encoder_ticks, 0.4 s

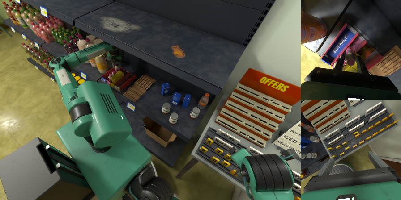R joints 131 85 -79 132 -73 113 -120, 357 -409 372, 41 -9 -91, -21 -98 0, 110. L joints 78 83 -75 93 89 -93 49, 507 601 112, 0 0 -100, 63 -77 0, 37. Torso joints 442. Base. Camera 39 -248 916, 43 41 -81, 71 -70 2
3538,3015,1152,3548,1217,3336,685,110,2935,2993,1198,3109,3057,988,2608,37,442,0,0,2048

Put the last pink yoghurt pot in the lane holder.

3538,3016,1152,3548,1217,3336,685,110,2890,3001,1179,3118,3050,1051,2610,33,442,0,0,2048
